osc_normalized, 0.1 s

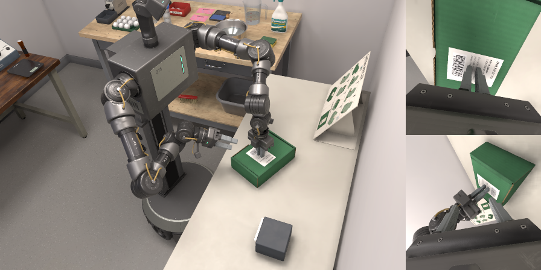R 476 -48 177, 78 49 -38, -49 11 -87, 70. L 567 41 84, 2 -1 -100, 98 -21 3, 9. Base. Camera 1085 -848 1292, -48 50 -72, 79 61 -11

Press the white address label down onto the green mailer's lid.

[0.000, 0.000, 0.000, 0.000, 0.000, 0.000, -0.27, -0.001, 0.003, 0.016, -0.001, 0.006, 0.003, 0.14, 0.000, 0.000, 0.000]
